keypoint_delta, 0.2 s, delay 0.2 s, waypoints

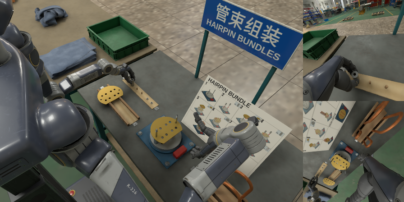R 159 639 409, -61 30 73, 14 95 -28, 96, tips 15 -36 106, 21 130 107, 4 131 108, -12 131 104, -30 124 85. L -120 895 948, 40 91 -12, -28 0 -96, 15, tips 15 -31 124, 24 -61 125, 6 -61 126, -9 -40 63, -21 -39 57. Base. Camera 942, 0 76 66, 100 -1 0

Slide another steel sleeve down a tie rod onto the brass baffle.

R500500501499501499500500499t500500500i500499500m500500500r500500500l500501499 L509450480506500514498500486t501486496i499506499m500508497r499500496l500500496 B500500500
